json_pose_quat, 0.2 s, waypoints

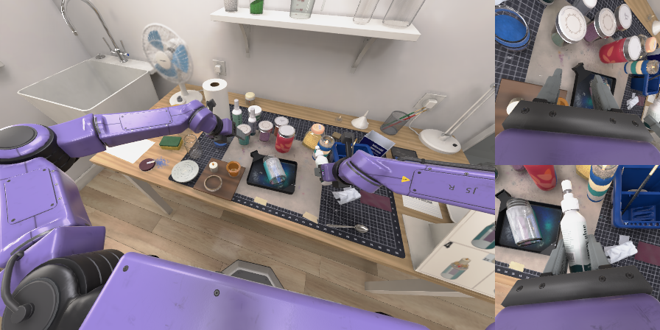R 487 -176 149, 56 7 -82, 27 -96 10, 38. L 587 160 146, 49 -38 -78, -3 -90 43, 54. Base. Head 12 53. Camera 122 15 610, 59 12 -80, 20 -98 0
{"right": {"position": [0.487, -0.176, 0.149], "rotation": [0.006, 0.944, 0.144, 0.297], "gripper": 0.038}, "left": {"position": [0.587, 0.160, 0.146], "rotation": [0.215, 0.943, 0.042, 0.252], "gripper": 0.054}, "base": [0.000, 0.000, 0.000], "head": [0.204, 0.930]}

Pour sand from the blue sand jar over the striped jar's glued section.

{"right": {"position": [0.481, -0.180, 0.146], "rotation": [0.020, 0.956, 0.058, 0.287], "gripper": 0.026}, "left": {"position": [0.588, 0.180, 0.138], "rotation": [0.147, 0.937, 0.070, 0.309], "gripper": 0.062}}
